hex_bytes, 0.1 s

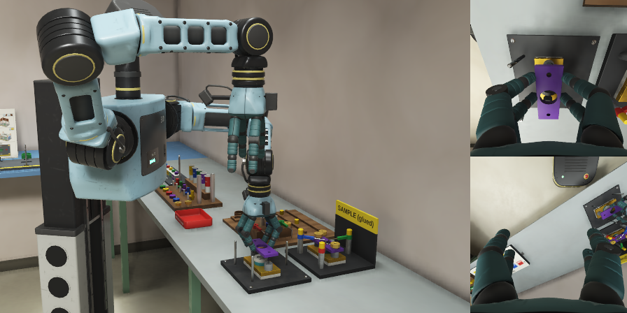R 24 185 892, 0 100 0, 16 0 99, 112, tips 19 -66 131, 19 66 131, -19 66 131, -19 -66 131. L 65 486 1228, 0 100 -1, 92 0 40, 35, tips 19 26 130, 19 -25 131, -19 -25 131, -19 26 131. Base. Camera 566, 0 20 98, 100 -1 0

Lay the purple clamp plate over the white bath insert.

8008008008008008000008008008008008008008008008008008008007FA7F8821800800800D26800800800800800800800800800800800800800800800
